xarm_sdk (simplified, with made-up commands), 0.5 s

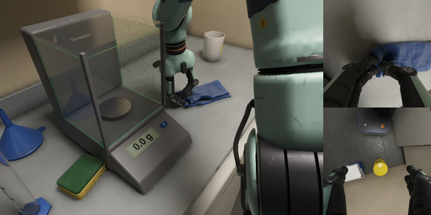R 571 75 177, 0 0 -100, 0 100 0, 152, tips 0 -92 177, 15 90 178, -15 90 178. L 208 667 24, 14 -1 -99, 99 -9 14, 0, tips 0 14 176, 15 -5 177, -15 -4 178. Camera -151 184 444, 40 68 -61, 86 -51 -2
right.set_servo_cartesian([571.0, 74.7, 176.9, 180.0, 0.0, 180.0])
right.set_gripper_position(850)
right.move_thumb(0.0, -91.8, 176.7)
right.move_index(15.2, 90.1, 178.2)
right.move_middle(-15.2, 90.1, 178.2)
left.set_servo_cartesian([208.0, 667.5, 23.6, 172.0, 0.0, 84.8])
left.set_gripper_position(0)
left.move_thumb(0.0, 13.7, 176.2)
left.move_index(15.2, -4.7, 177.2)
left.move_middle(-15.2, -4.2, 177.8)

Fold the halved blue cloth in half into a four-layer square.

right.set_servo_cartesian([570.9, 75.3, 176.8, 180.0, 0.0, 180.0])
left.set_servo_cartesian([227.3, 665.5, 62.6, 185.5, -0.1, 84.8])
left.set_gripper_position(1)
left.move_thumb(0.0, -12.8, 162.5)
left.move_index(15.2, 14.3, 167.1)
left.move_middle(-15.2, 16.5, 167.1)
